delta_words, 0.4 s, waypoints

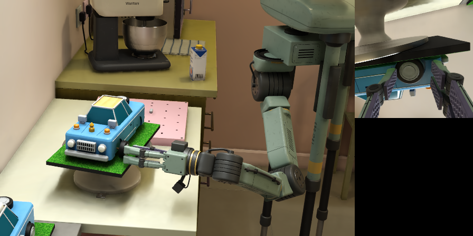R -79 672 1377, -95 1 30, -30 -17 -94, 51. Base. Camera 1662, 2 38 92, 100 -5 0

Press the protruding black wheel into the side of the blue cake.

R left 6 up 2 near 16 tipaway 11 cw 5 tipright 5 close 2 B500500499
